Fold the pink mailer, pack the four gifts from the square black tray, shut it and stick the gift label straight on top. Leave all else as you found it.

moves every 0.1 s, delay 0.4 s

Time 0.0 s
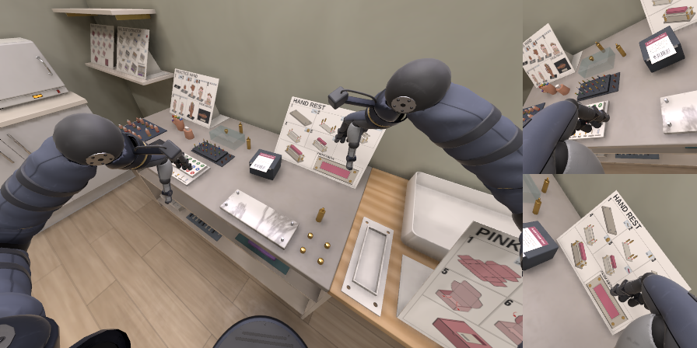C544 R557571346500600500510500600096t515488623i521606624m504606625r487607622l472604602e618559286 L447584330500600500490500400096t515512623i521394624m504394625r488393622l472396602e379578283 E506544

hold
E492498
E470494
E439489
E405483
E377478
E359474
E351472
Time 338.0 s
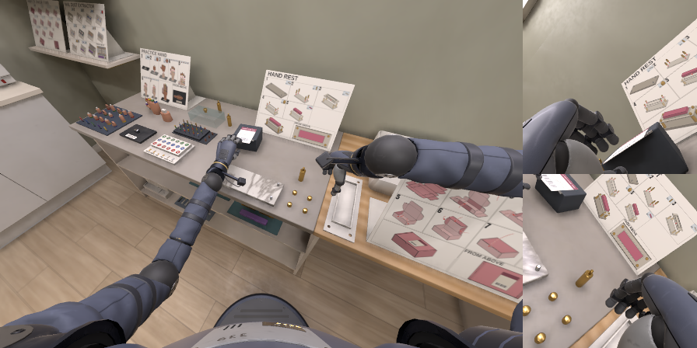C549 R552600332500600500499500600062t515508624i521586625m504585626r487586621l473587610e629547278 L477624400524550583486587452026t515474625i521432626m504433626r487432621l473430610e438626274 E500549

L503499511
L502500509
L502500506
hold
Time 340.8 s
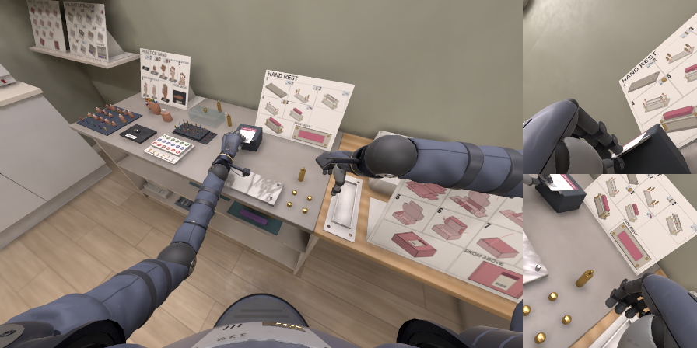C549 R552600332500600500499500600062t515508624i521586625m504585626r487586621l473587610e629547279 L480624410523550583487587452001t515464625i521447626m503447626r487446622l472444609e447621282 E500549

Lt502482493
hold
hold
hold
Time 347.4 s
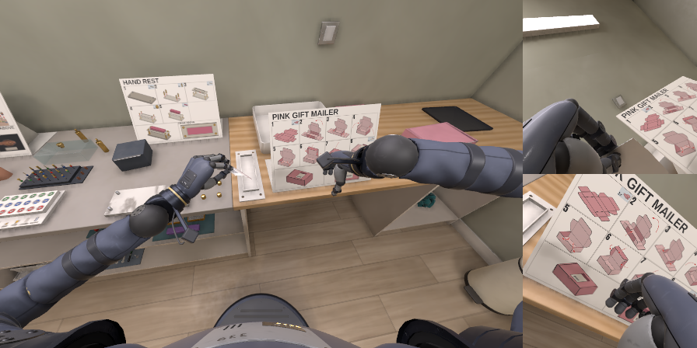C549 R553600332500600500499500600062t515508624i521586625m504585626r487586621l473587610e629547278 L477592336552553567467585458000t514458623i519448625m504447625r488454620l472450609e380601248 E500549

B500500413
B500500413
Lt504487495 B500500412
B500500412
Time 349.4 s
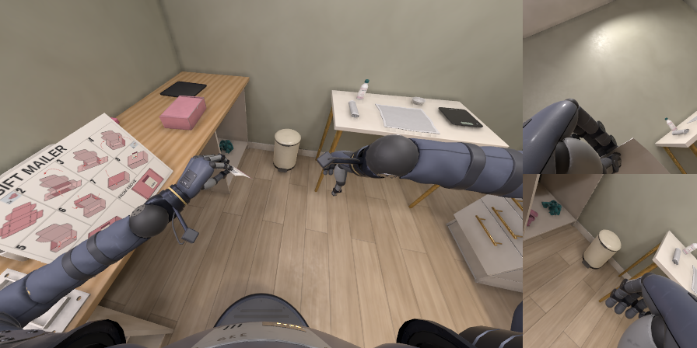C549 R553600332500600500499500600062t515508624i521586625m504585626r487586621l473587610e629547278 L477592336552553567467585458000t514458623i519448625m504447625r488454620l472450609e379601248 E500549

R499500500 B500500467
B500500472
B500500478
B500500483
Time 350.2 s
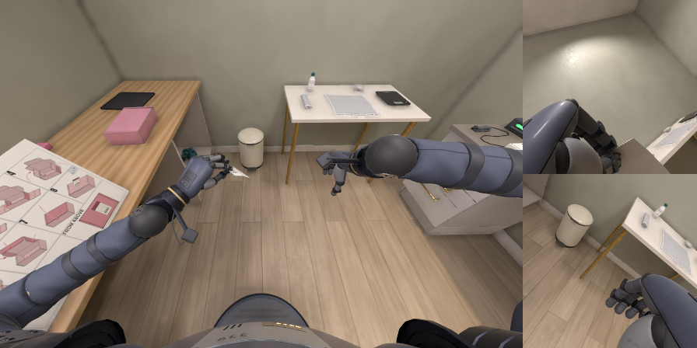C549 R552600332500600500499500600062t515508624i521586625m504585626r487586621l473587610e629547278 L477592336552553567467585458000t514458623i519448625m504447625r488454620l472450609e379601248 E500549

B512500501
B518500501
B524500501
B530500500
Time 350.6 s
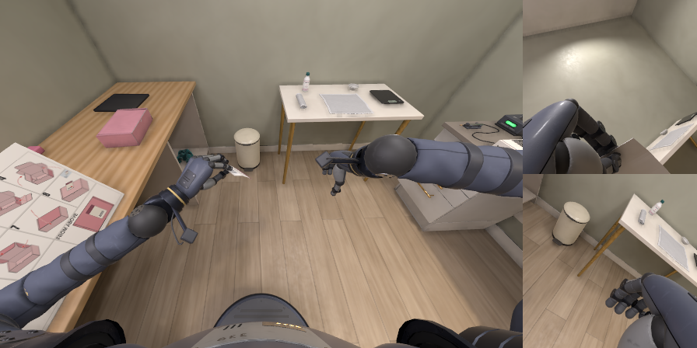C549 R552600332500600500499500600062t515508624i521586625m504585626r487586621l473587610e629547279 L477592336552553567467585458000t514458623i519448625m504447625r488454620l472450609e379601248 E500549

B537500500
B542500500
B547500500
B551500500
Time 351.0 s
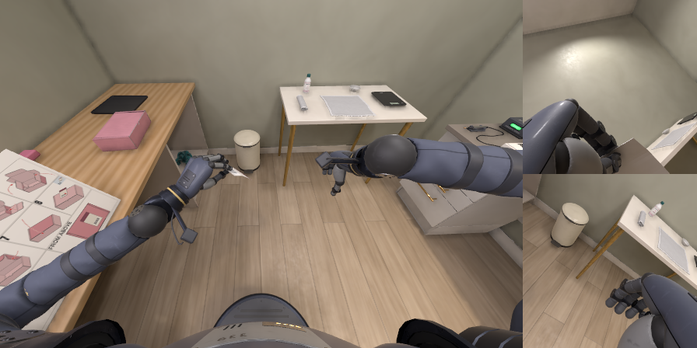C549 R552600332500600500499500600062t515508624i521586625m504585626r487586621l473587610e629547279 L477592336552553567467585458000t514458623i519448625m504447625r488454620l472450609e379601248 E500549

B556500500
B560500500
B563500499
B566500499
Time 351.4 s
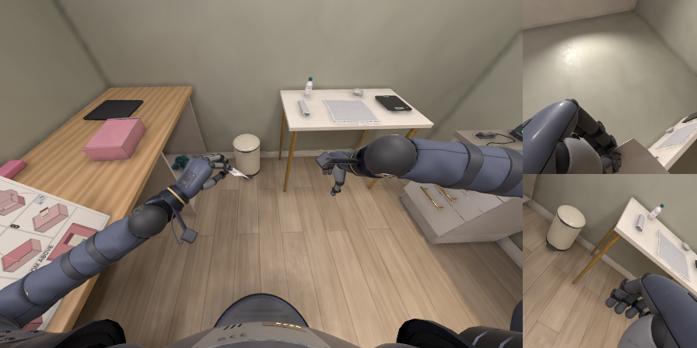C549 R552600332500600500499500600062t515508624i521586625m504585626r487586621l473587610e629547279 L477592336552553567467585458000t514458623i519448625m504447625r488454620l472450609e379601248 E500549

B569500500
B572500500
B573500500
B574500499
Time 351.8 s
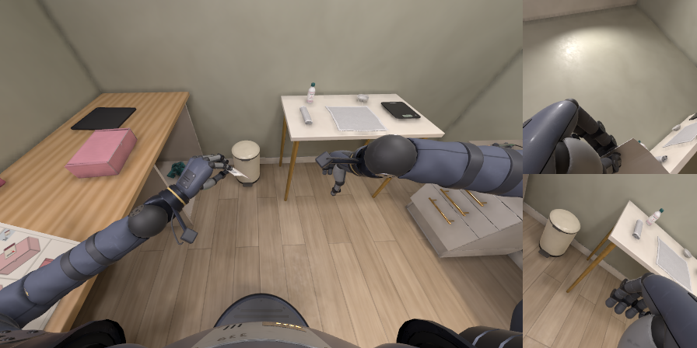C549 R552600332500600500499500600062t515508624i521586625m504585626r487586621l473587610e629547279 L477592336552553567467585458000t514458623i519448625m504447625r488454620l472450609e379601248 E500549

B574500499
B575500499
B574500500
Lt503487495 B573500500
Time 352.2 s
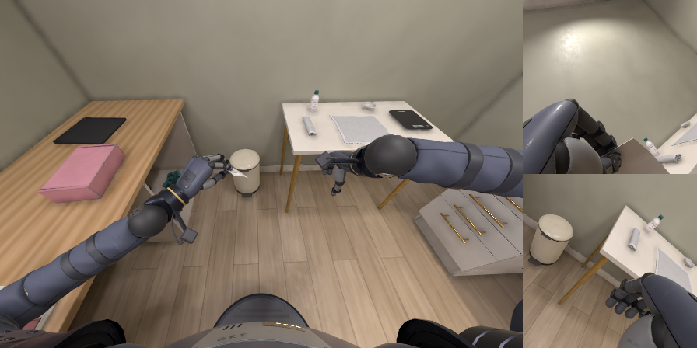C549 R552600332500600500499500600062t515508624i521586625m504585626r487586621l473587610e629547278 L477592336552553567467585458000t514458623i519448625m504447625r488454620l472450609e379601248 E500549

B571500500
B569500499
B566500499
B563500500
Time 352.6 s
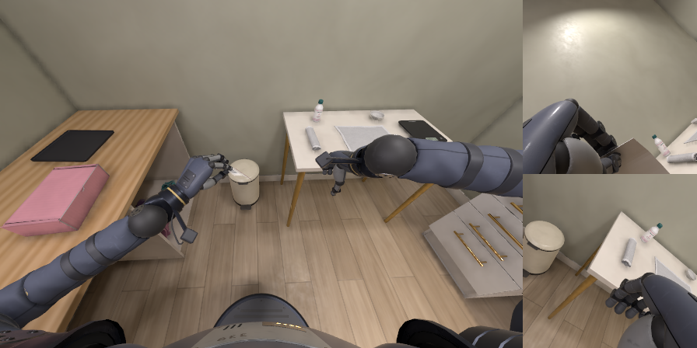C549 R552600332500600500499500600062t515508624i521586625m504585626r487586621l473587610e629547278 L477592336552553567467585458000t514458623i519448625m504447625r488454620l472450609e379601248 E500549

B559500500
B555500500
B550500499
B546500500
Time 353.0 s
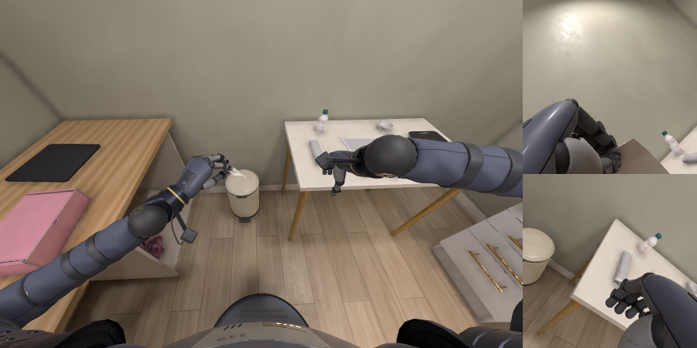C549 R552600332500600500499500600062t515508624i521586625m504585626r487586621l473587610e629547278 L477592336552553567467585458000t514458623i519448625m504447625r488454620l472450609e379601248 E500549

B541500500
B535500500
B529500500
B523500500
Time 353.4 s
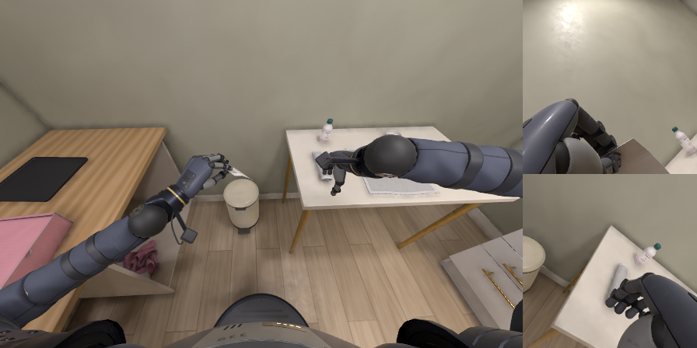C549 R552600332500600500499500600062t515508624i521586625m504585626r487586621l473587610e629547278 L477592336552553567467585458000t514458623i519448625m504447625r488454620l472450609e379601247 E500549

B517500500
B511500500
hold
hold
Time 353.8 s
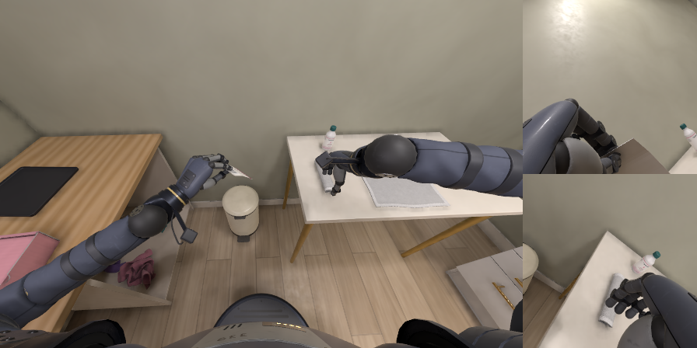C549 R552601332500600500499500600062t515508624i521586625m504585626r487586621l473587610e629547278 L477592336552553567467585458000t514458623i519448625m504447625r488454620l472450609e379601247 E500549

hold
B504500500
B515500500
B530500500
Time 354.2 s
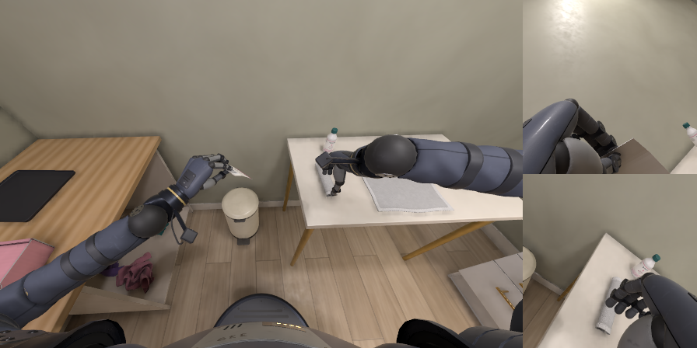C549 R552600332500600500499500600062t515508624i521586625m504585626r487586621l473587610e629547278 L477592336552553567467585458000t514458623i519448625m504447625r488454620l472450609e379601248 E500549

B544500500
B552500500
B552500500
B545500500
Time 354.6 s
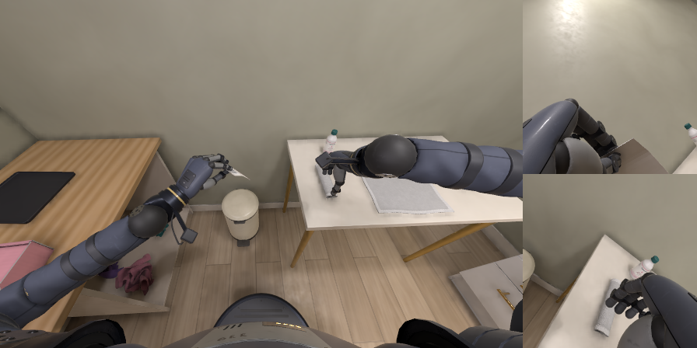C548 R552600333500600500499500600062t515508624i521586625m504585626r487586621l473587610e629547280 L477592336552553567467585459000t514458623i519448625m504447625r488454620l472450609e379601249 E500549

B533500500
B516500500
B504500503
B501500508
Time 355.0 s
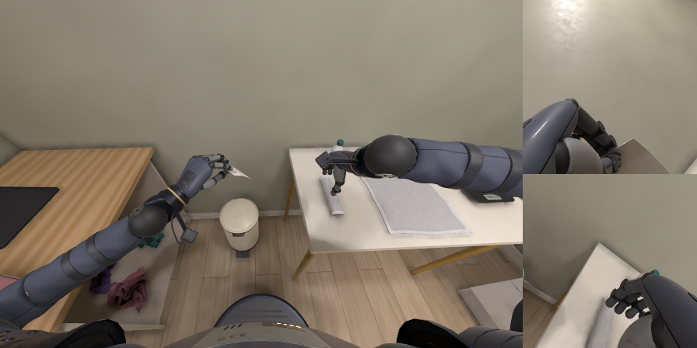C549 R552601332500600499499501600062t515508624i521586625m504585626r487586621l473587610e629547277 L477593335552553566467585458000t514458623i519448625m504447625r488454620l472450609e379601247 E500549

B503500514
B505500521
B506500528
R499500501 B508500534
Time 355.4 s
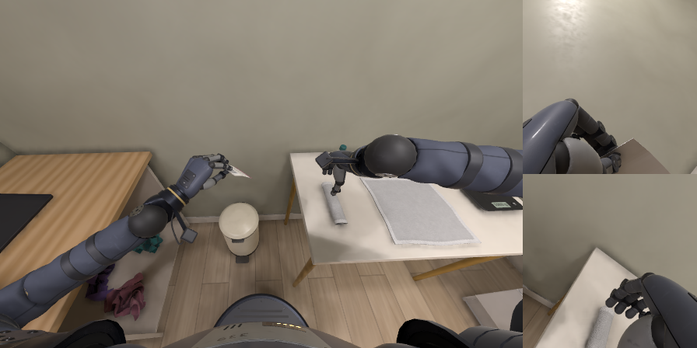C548 R552600332500600500499500600062t515508624i521586625m504585626r487586621l473587610e628547279 L477592336552553567467585458000t514458623i519448625m504447625r488454620l472450609e379601249 E500549

L499499498 B509500539
B510500544
B512501550
B513501556
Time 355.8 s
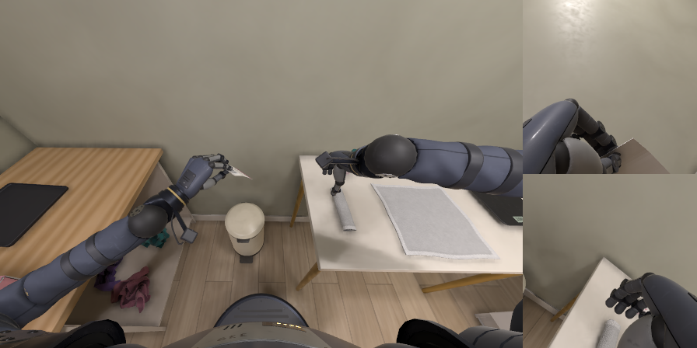C549 R552600332500600500499500600062t515508624i521586625m504585626r487586621l473587610e628547278 L477592336552553567467585458000t514458623i519448625m504447625r488454620l472450609e379601248 E500549

L499500501 B514501560
R499500500 B515501564
B517501568
R499500500 B517501572
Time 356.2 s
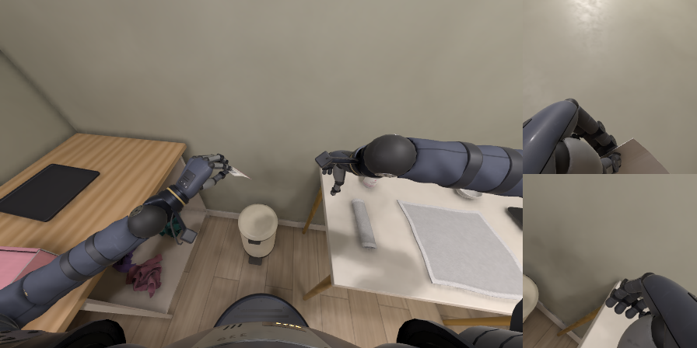C549 R552600332500600500499500600062t515508624i521586625m504585626r487586621l473587610e628547279 L477592336552553567467585458000t514458623i519448625m504447625r488454620l472450609e379601247 E500549

L499501500 B518501576
B519502579
B520502581
B520502582
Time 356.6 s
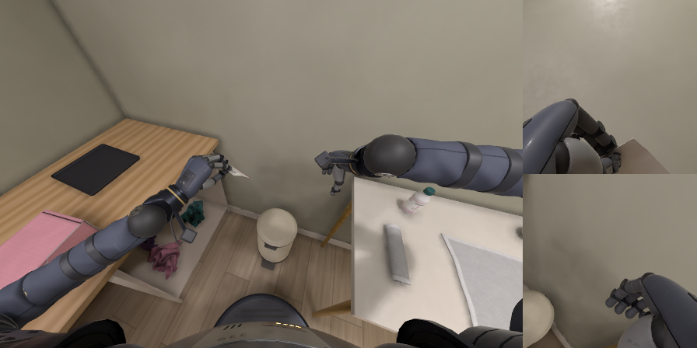C549 R552600332500600500499500600062t515508624i521586625m504585626r487586621l473587610e628547279 L476592336552553567467585458000t514458623i519448625m504447625r488454620l472450609e379601248 E500549

B520502583
B520502585
B520502586
R499500500 B520502586
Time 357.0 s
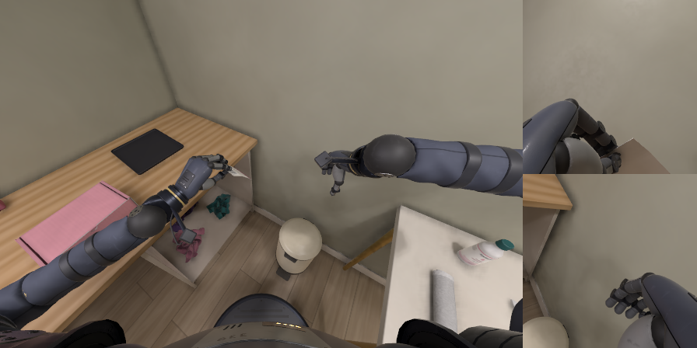C549 R552600332500600500499500600062t515508624i521586625m504585626r487586621l473587610e630547274 L476592336552553567467585458000t514458623i519448625m504447625r488454620l472450609e380601250 E500549

B520502585
B520502584
B520502582
B519502580
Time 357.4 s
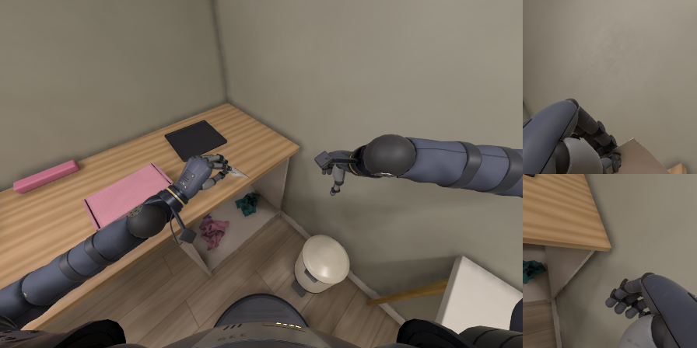C549 R552600332500600500499500600062t515508624i521586625m504585626r487586621l473587610e630547274 L476592336552553567467585458000t514458623i519448625m504447625r488454620l472450609e380601250 E500549

B519502578
B518502576
B517502573
B516502569
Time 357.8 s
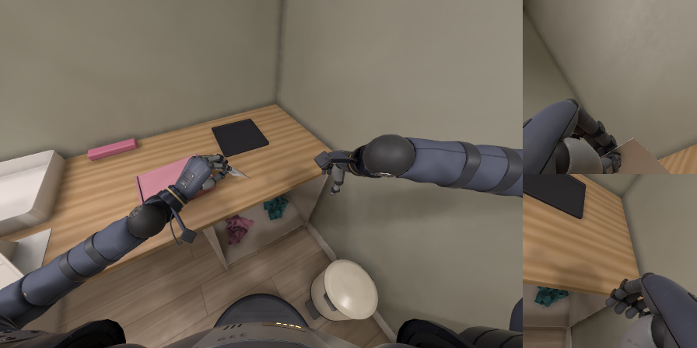C549 R552601332500600500499500600062t515508624i521586625m504585626r487586621l473587610e628547279 L476592336552553567467585458000t514458623i519448625m504447625r488454620l472450609e379601247 E500549

B515502564
B514502560
B513501556
R501499499 B512501551
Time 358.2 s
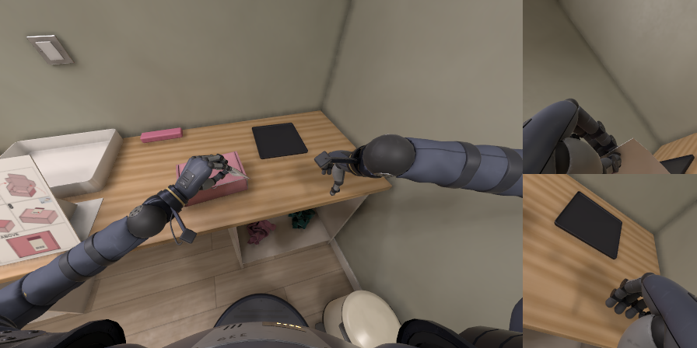C549 R552601332500600500499500600062t515508624i521586625m504585626r487586621l473587610e628547279 L476592336552553567467585458000t514458623i519448625m504447625r488454620l472450609e379601247 E500549

L501499500 B511501545
B509501540
B508501534
B506501529
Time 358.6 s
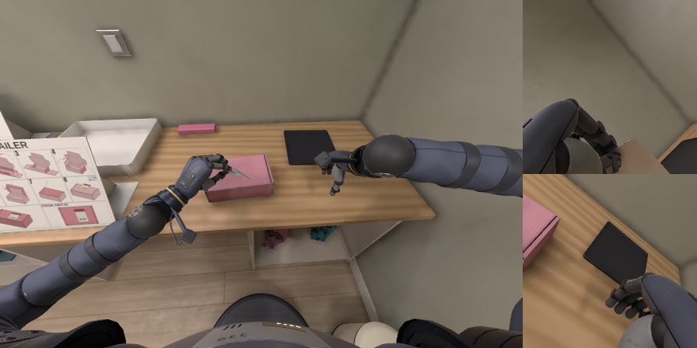C549 R552600332500600500499500600062t515508624i521586625m504585626r487586621l473587610e628547279 L476592336552553567467585458000t514458623i519448625m504447625r488454620l472450609e379601247 E500549

B505501523
B504501517
R501500499 L501500500 B502501510
hold
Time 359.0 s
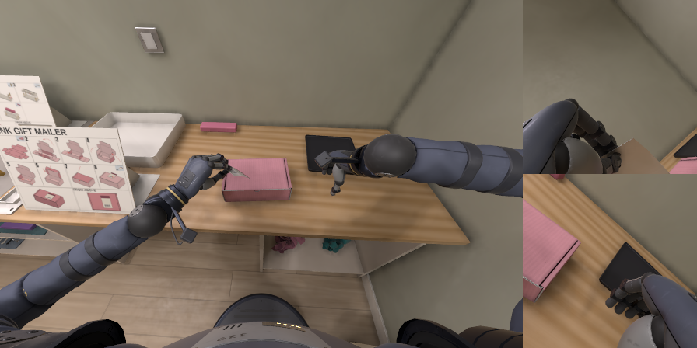C549 R552600332500600500499500600062t515508624i521586625m504585626r487586621l473587610e628547279 L477592336552553567467585458000t514458623i519448625m504447625r488454620l472450609e379601247 E500549

hold
hold
R500500500
hold
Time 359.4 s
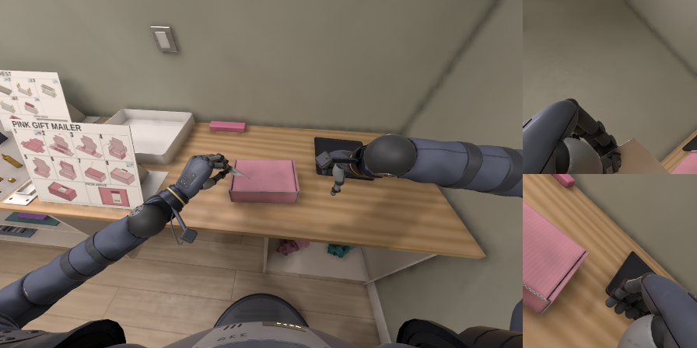C549 R552600332500600500499500600062t515508624i521586625m504585626r487586621l473587610e629547278 L477592336552553567467585458000t514458623i519448625m504447625r488454620l472450609e379601248 E500549

hold
hold
Rt500505500i500495500m500495500r500495500l500499499 L514502507500492500500 B500500500
Rl500499499 L529504515500484500500
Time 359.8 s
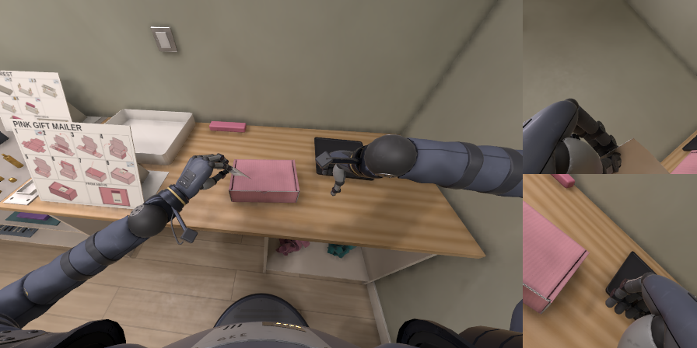C549 R552600332500600500499500600062t515508624i521586625m504585626r487586621l473587610e629547278 L477592336552553567467585458000t514458623i519448625m504447625r488454620l472450609e379601248 E500549

Ri500495500m500494500r500495500l500499499 L542504520500479500500
Rt500504500i500495500m500494500r500495500l499502499 L547504522500476500500
R501500502501497501500t500504500i500495500m500494499r500495500l499503498 L549504522500475500500e601547520
R500500504503493502500t500504500i500495500m500494499r500495500 L547505521500476500500e599530514
R499500510506486504500t500504500i500495500m500494500r500495500l499508498 L541506520500479500500e584515509
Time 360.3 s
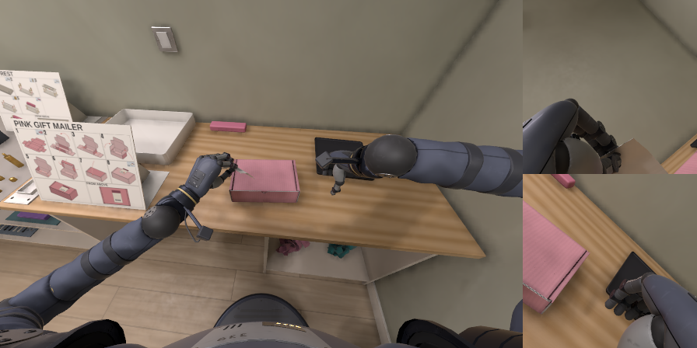C549 R552600332500600500499500600054t515512624i521581625m504581626r487582621l474583611e629547279 L484593341542553574474585454000t514458623i519448625m504447625r488454620l472450609e397616256 E500549

R499500516509478506500t500504500i500495500r500495500 L532506517500484501500
R499501520511472507500t500504500i500495500m500495500r500495500 L520507512500490501500
R498501522512470508500t500504500i500495500m500495500r500496500 L509508508
R498500520512473508500t500504500i500495500m500495500r500496500 L502508506
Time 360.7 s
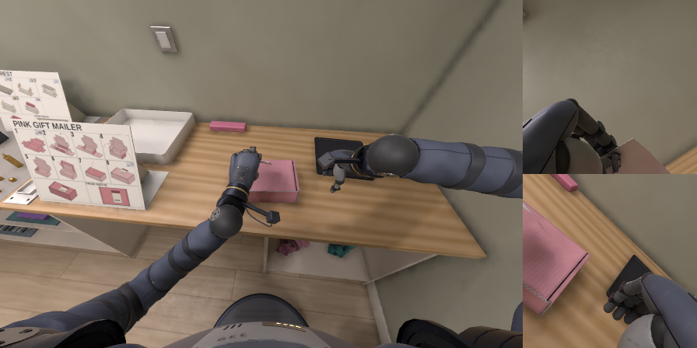C549 R552600334498600503492497600043t515517624i521576625m504574625r487576621l474583611e631548275 L503596350514553584492585447000t514458623i519448625m504447625r488454620l472450609e436630262 E500549

R498500518510476507500t500505500i500495500m500495500r500496500e503499494 L499508505e500500500
R499501517509478506500t500504500i500495500m500495500r500496500e500496501 L499508504e498501499
R499500517508481506500t500504500i500495500m500495500r500496500e498500505 L500508503e498501499
R499500517508483505500t500505500i500495500m500495500r500496500e497509507 L500508502e498500499
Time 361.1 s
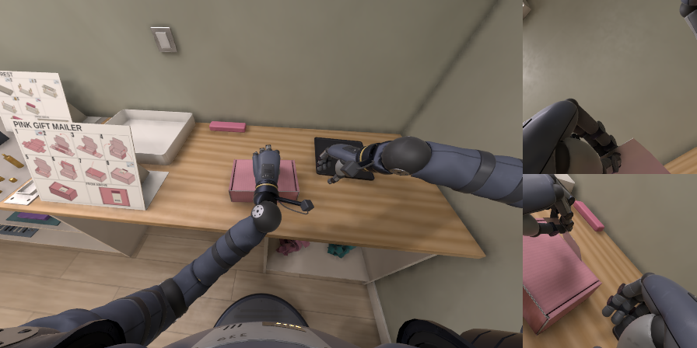C549 R551601343485598514455480587032t515521625i521569625m504568625r488570621l472590609e634551267 L510599356502553585498585447000t514458623i519448625m504447625r488454620l472450609e446631263 E500549

R499500516507484505500i500495500m500495500r500496500e496518508 L500507502
R498501517507482505500t500505500i500494500m500494500r500496500e493526513 L499508501
R496501521508478506500t500504500i500494500m500494500r500496500e488535519 L499510498
R492501525508476507500t500504500i500494500m500494500r500496500e481534528 L500511495
